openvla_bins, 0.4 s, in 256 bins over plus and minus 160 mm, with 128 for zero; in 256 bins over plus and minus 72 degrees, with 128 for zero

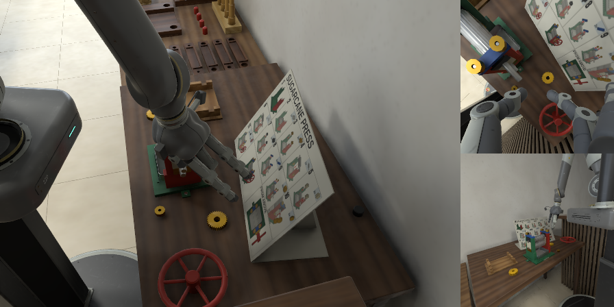R -86 28 845, 12 54 83, 86 37 -36, 38, tips 0 -32 176, 30 124 157, 0 29 178, -30 125 157. Base. Camera 845, 0 -69 -73

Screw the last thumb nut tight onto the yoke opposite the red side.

123 167 130 131 113 109 63 128 128 128 128 128 128 128 128 128 128 128 128 128 128 128
